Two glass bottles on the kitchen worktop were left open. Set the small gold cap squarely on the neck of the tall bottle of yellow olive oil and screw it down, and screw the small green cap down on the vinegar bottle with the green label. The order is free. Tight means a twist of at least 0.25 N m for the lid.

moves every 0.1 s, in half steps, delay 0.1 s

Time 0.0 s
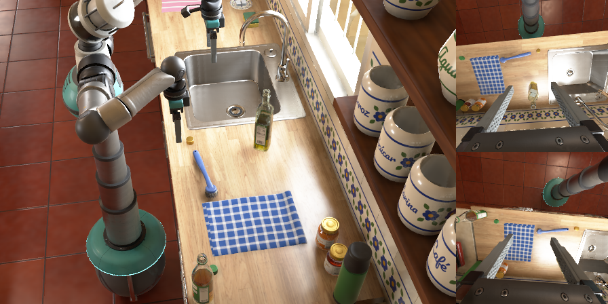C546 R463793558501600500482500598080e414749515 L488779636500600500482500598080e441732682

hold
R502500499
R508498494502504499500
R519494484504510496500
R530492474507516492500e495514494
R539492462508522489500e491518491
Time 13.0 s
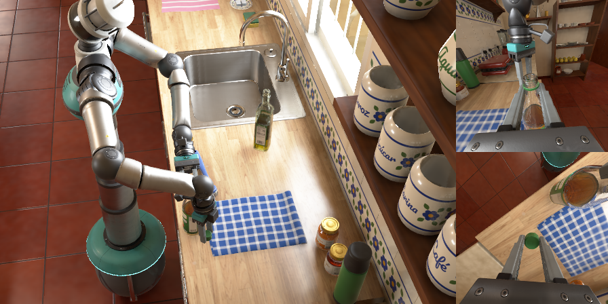C546 R487858510507600498548499588030e420780510 L475847536519522404402500480027e451805653

R475390566499474494500
R473398572498474492500e455470496
R469410576498476492500e463480498
R467430581497476495500e472488498
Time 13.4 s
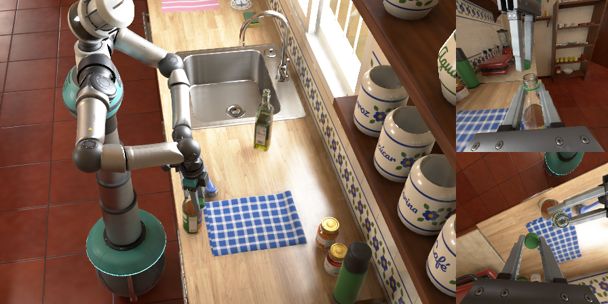C546 R479834526514599497529499596030e407770508 L475847536519522404402500480027e451805653

R468456579497478495500
R475480562498484496500
R484494539499490498500
R494500519
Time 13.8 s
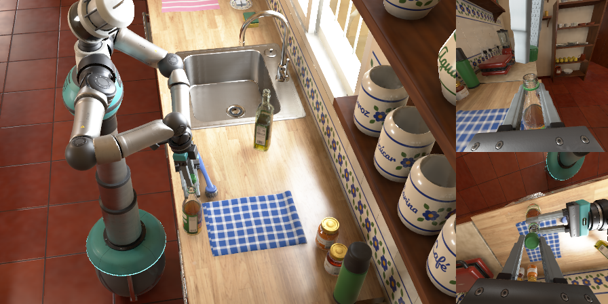C546 R474828539517598497517500599030e405768508 L475847536519522404402500480027e451805653

R499500507
hold
hold
hold
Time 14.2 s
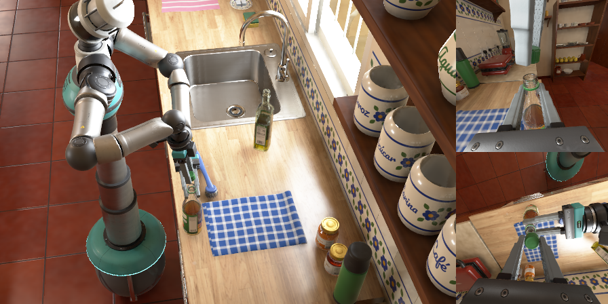C546 R473828540517598497516500599030e405768508 L475847536519522404402500480027e451805653

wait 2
R500512496
R500524491
R498530492
R498530496
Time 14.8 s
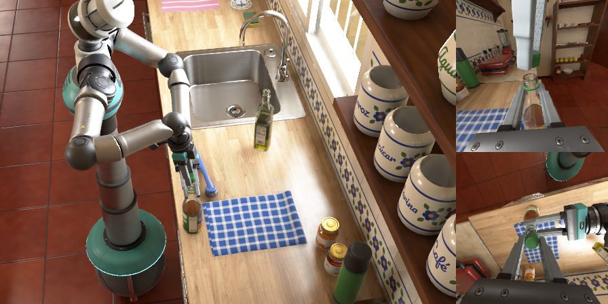C546 R473831539517598497516500599030e405768508 L475847536519522404402500480027e451805653

R500526500
R503522501
R506514499
R508506498
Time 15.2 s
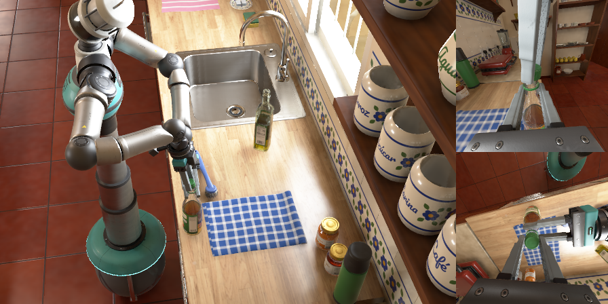C546 R474836539517598497516500599030e405768508 L475847536519522404402500480027e451805653

R511504499
R511502499
R508500498501500502500
R505502497501498506500
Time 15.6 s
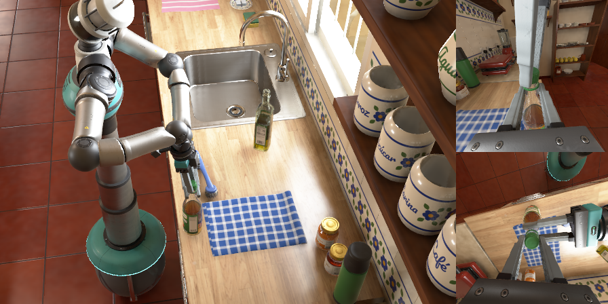C546 R475837539516599497516500599030e407769508 L476847536519522404402499480027e451805653

R504506498502498513500
R500508500502500517500
R500508500503500519500
R498508501503500514500
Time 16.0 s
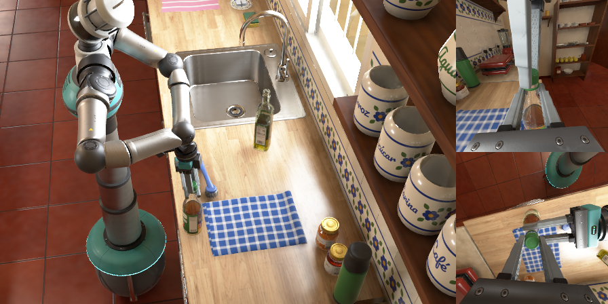C546 R475838539507600499516500599030e411772509 L475847536519522404402499480027e451805653

R498504501502500508500
hold
hold
R500502500501506502500
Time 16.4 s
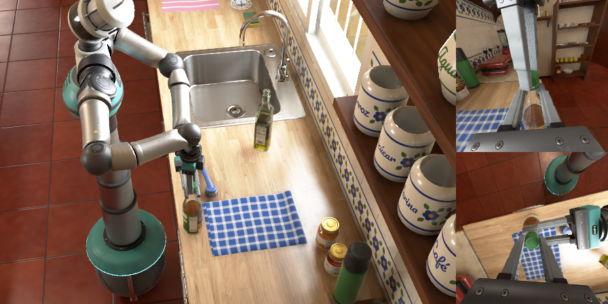C546 R474839539501600500516500599030e414774509 L475847536519522404402500480027e451805653

R500502500501528502500
R500504500501554502500
R500504500500576500500
R500504500500590500500
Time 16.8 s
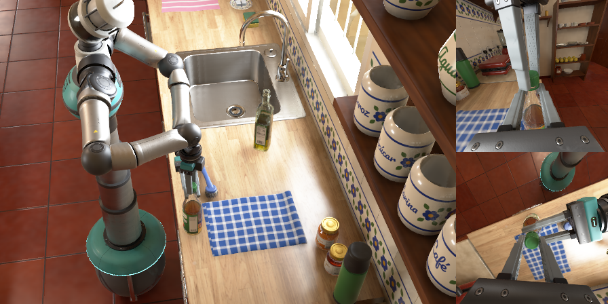C546 R474839539501600500535500594030e414774509 L475847536519522404402500480027e451805653

R500504500501596502500
R500504500501596502500
R500504500502594499500
R500506500502596499500
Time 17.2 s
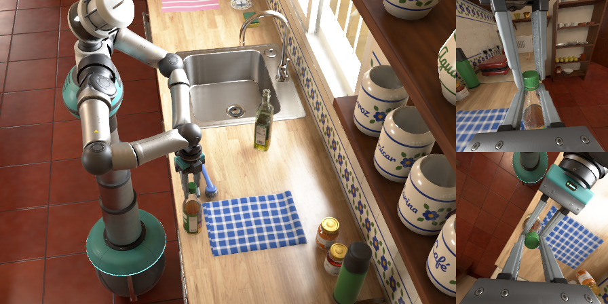C546 R474839539500600499589500545030e415774509 L475847536519522404402500481027e451805653

R501504502500596500500
R503504501500596500500
R502504499502594499500
R502504499502594499500
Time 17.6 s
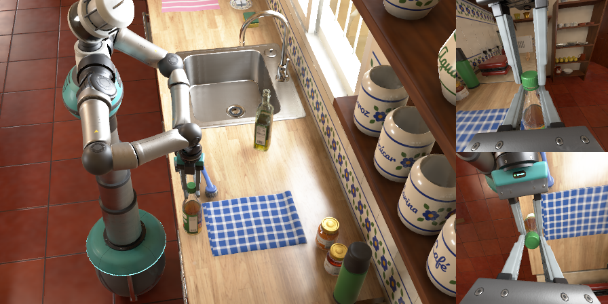C546 R474839539499600499597500477030e415774509 L475847536519522404402500481027e451805653

R500504500499596498500
R503504501499594498500
R500504500499596498500
R502504499499596498500
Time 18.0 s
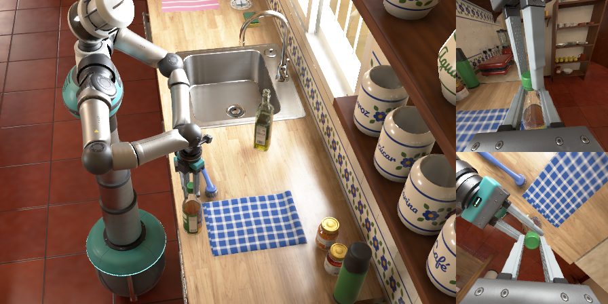C546 R474839539499600500561500421030e415774509 L475847536519522404402500481027e451805653

R502504499499596498500
R502504499499594498500
R500504500499594498500
R500504500497596499500
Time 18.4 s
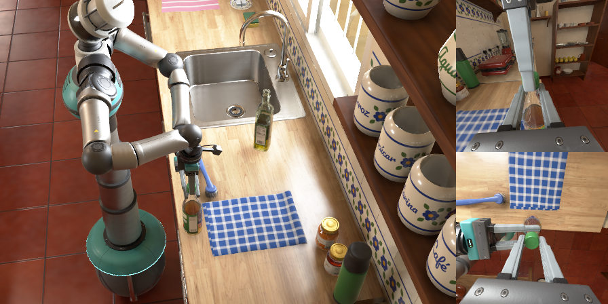C546 R474839539500600501496501400030e415773509 L475847536519522404402500481027e451805653

R500504500497596499500
R500504500497596499500
R500504500498596501500
R500506500498596501500
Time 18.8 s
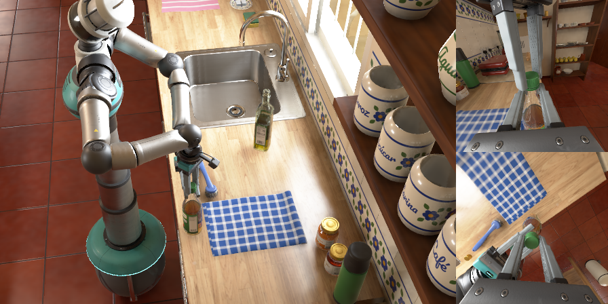C546 R474839539500600500433500426030e415773509 L475847536519522404402500481027e451805653

R500506500498594501500
R499504498498592501500
R499504498498588501500
R500504500498580501500
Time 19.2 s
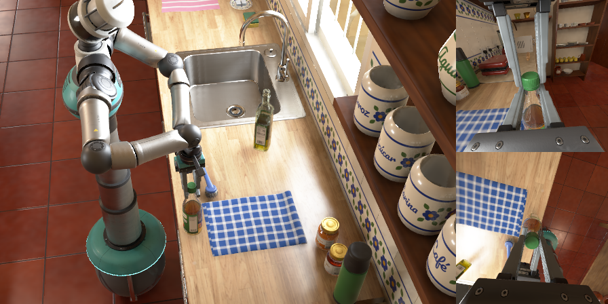C546 R474839539501600501401501484030e414772509 L475847536519522404402500480027e451805653

R500506500498564501500
R500506500499546503500
R500506500499526503500
hold
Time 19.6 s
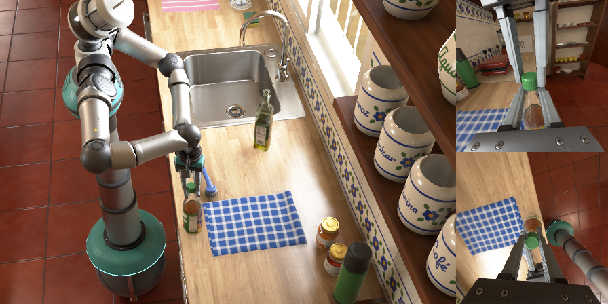C546 R474839539501600500403500524030e414772509 L475847536519522404402500481027e451805653

hold
L501502497500498500523
hold
hold
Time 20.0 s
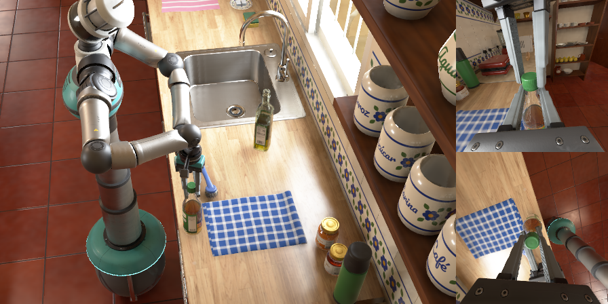C546 R474839539501600500403500526030e414772509 L475847536519522404402500481031e451805653

hold
hold
hold
R498504496 L501500502
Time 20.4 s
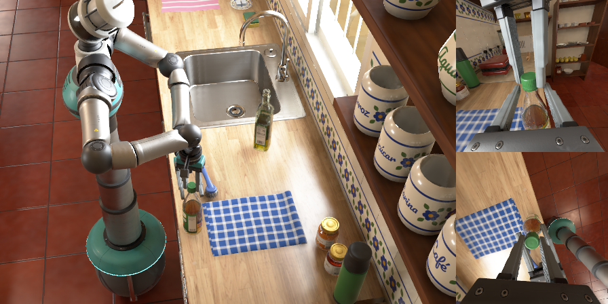C546 R474839539500600500403500526030e415773509 L475847536519522404402500480050e451805653

R499496494 L500498509
R501488484 L497496521
R504480464 L492492538
R510474448 L488488553500500504500
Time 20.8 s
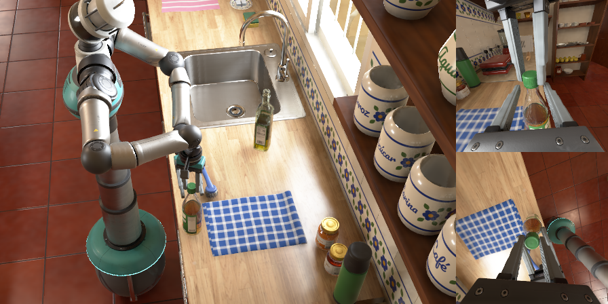C546 R474839537499600501403499526030e414772509 L475847538520522404402500480050e452804655

R512480429 L488494562503496519500
R514486417 L490500565507492537500
R516492407 L493508566509486554500
R514494408 L493516566510480564500
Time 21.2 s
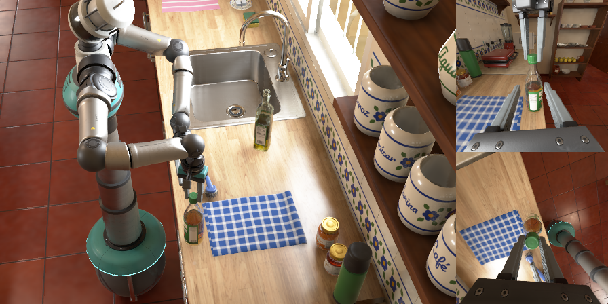C546 R477836521500600501403500526030e412770509 L473846552519529406405482475050e457794668

R514496408 L493518566512476570500
R514496408 L494520568513472572500
R516496407 L495522567512468570500
R517494409 L495522567513466567500
